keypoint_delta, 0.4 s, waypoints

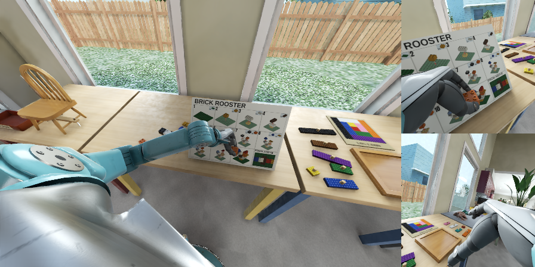R 600 271 76, 40 71 58, 87 -50 1, 96, tips 15 -12 123, 21 106 124, 4 106 125. L 141 449 340, 51 85 -17, -32 1 -95, 15, tips 16 -25 124, 16 -66 125, 7 -45 62. Base. Head 36 46. Camera 584, 0 72 69, 100 0 0

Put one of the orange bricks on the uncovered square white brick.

R500500500500500500500500500 L368432569500500505493500475t501482495i502517494m500500500 B500500500
